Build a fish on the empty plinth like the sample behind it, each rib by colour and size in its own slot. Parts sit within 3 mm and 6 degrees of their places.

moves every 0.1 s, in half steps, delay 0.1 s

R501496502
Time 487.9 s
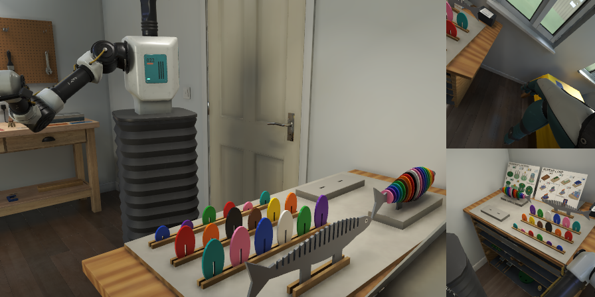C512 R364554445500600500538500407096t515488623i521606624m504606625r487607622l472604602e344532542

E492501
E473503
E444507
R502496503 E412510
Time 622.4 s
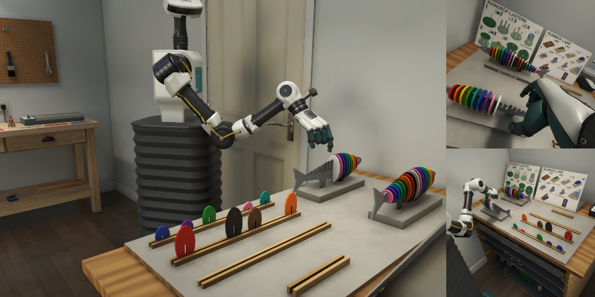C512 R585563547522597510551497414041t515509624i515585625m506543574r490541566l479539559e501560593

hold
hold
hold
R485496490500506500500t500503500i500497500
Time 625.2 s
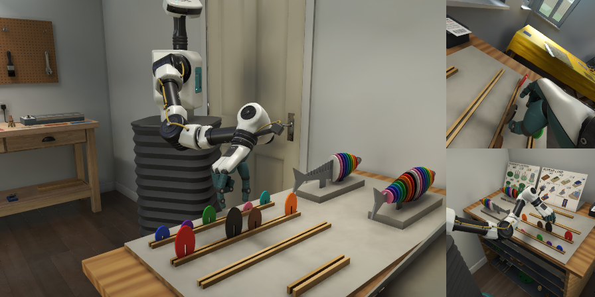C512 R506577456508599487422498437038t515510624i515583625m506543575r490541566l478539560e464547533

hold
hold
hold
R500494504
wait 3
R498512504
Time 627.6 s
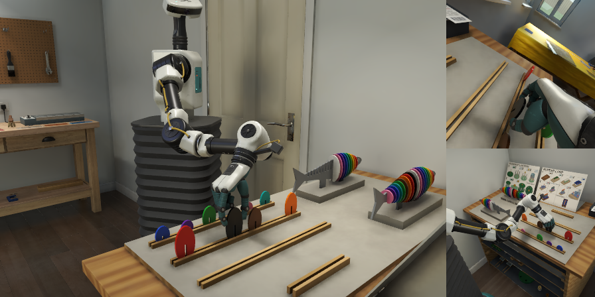C512 R506589457508599487422498437030t515515624i515577625m506544569r490540562l479540556e464550537

R503442504t501513498m500500497l500500498
R507416508500496500500m500500497r500500497l500500498
R521406525500488500500
R541416547500478500500m500500497r499501497l500501498
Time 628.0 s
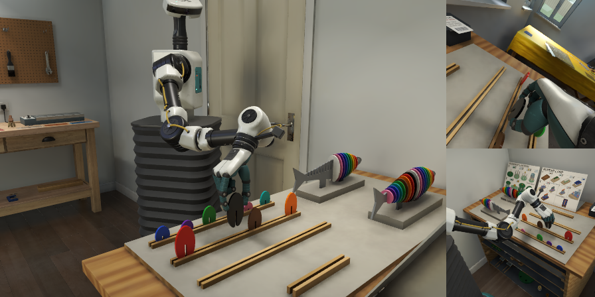C512 R508575459509599487425498434030t515515624i515577625m506544566r491540559l479540553e463547534

R562436570500468500500
R581452586500458500500
R590464594500454500500t501512499m500501499r500501499l500501499
R593466597500452500500
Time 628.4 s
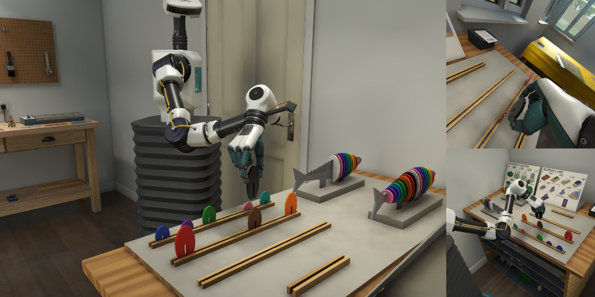C512 R524564475512599490445498416030t515515624i515577625m506544564r490541557l478541552e470552540

R591466596500452500500
R591466596500452500500r500502499
R591466596500454500500
R591466596500454500500
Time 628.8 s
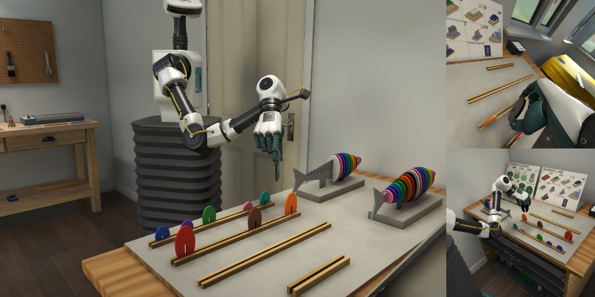C512 R543558494514599494476497403031t515515625i515577625m506545563r490543556l478541551e484557553

R593466597500452500500
R591466596501452498500
R590466596501452498500
R591466596500452500500
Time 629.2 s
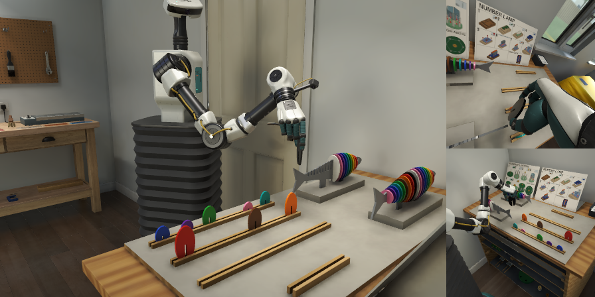C512 R563552514515599499510498401031t515515625i515577625m506545563r490543556l478541551e498556568

R591466596500452500500
R591466596501452498500
R588472595501454498500
R581486586500458500500
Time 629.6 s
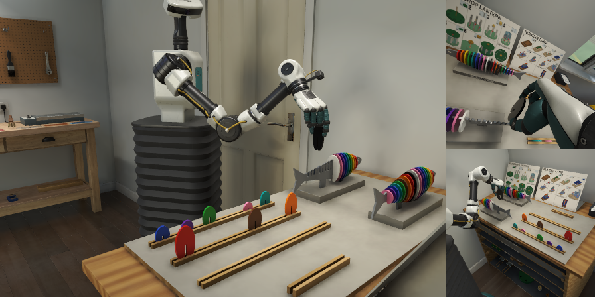C512 R582546534514599505543498410031t515515625i515577625m506545563r490543556l478541551e510550582

R570512574498464499500
R555544559499470497500
R536570542501480498500
R517582523
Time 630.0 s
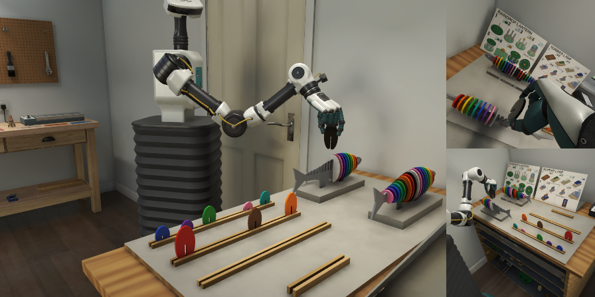C512 R594554546513599507561498421031t515515625i515577625m506545563r490543556l478541551e511550590

R504574509501498498500
R498554504
R497530501
hold
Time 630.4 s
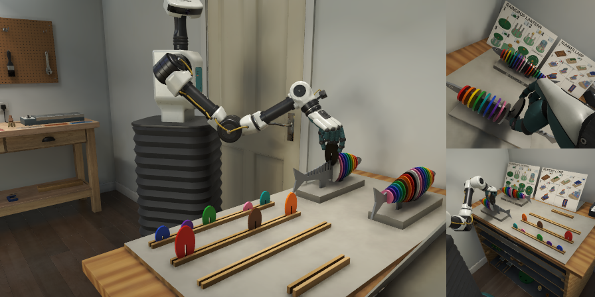C512 R595566547514599508562498422031t515515625i515577625m506545563r490543556l478541551e507554592

hold
hold
hold
hold
R496496503
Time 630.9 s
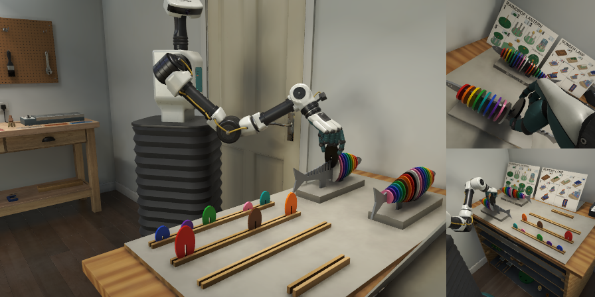C512 R595566547514599508562498422031t515515625i515577625m506545563r490543556l478541551e507555592

hold
hold
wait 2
R498498504502498501500
R498502504
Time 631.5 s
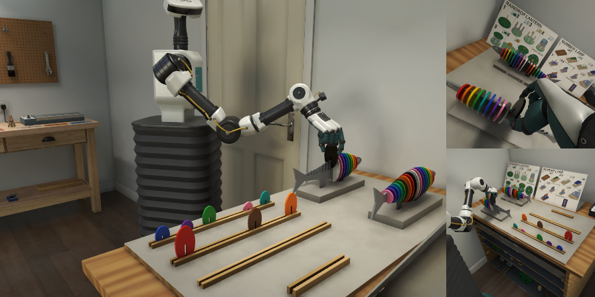C512 R595566547514599508562498422031t515515625i515577625m506545563r490543556l478541551e507555591

R499506502
R499508502
R498508504
R498508504
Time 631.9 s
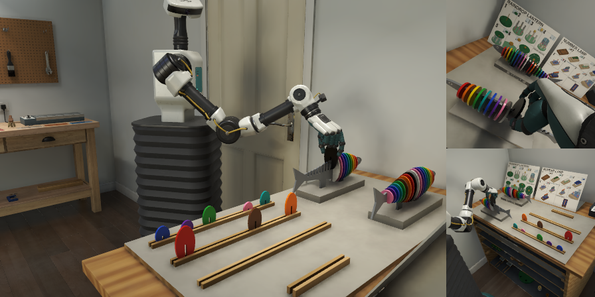C512 R595568547513599509563499422031t515515625i515577625m506545563r490543556l478541551e506555591

R498508504
R499506502
R499506502
R499506502
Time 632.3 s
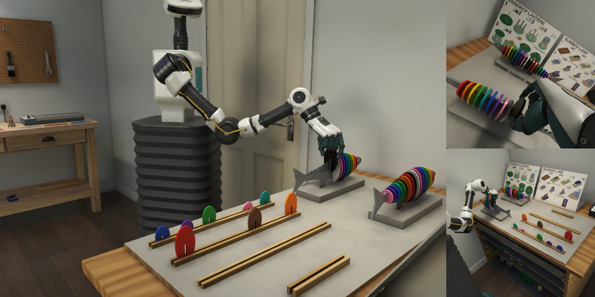C512 R595571547513599509563499422031t515515625i515577625m506545563r490543556l478541551e505556591

R498508504
R498508504
R498508504
R498508504
